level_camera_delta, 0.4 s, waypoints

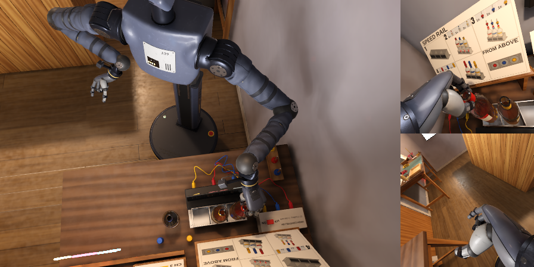R -479 1186 631, -26 57 -78, -78 35 51, 53, tips 15 0 124, 15 93 125, 6 43 74, -10 40 66, -22 39 59. L 191 1058 93, -8 99 -14, -46 9 88, 18, tips 15 -28 124, 21 -62 126, 4 -61 126, -12 -54 122, -28 -56 109. Base. Camera 1350, 2 94 35, 100 -2 0

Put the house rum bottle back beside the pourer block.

R499500501500501499499t500500500i500500500r500500500l501500499 L500489501501499500486t503472490i499520493m501509496r500500500l500500500 B500500499
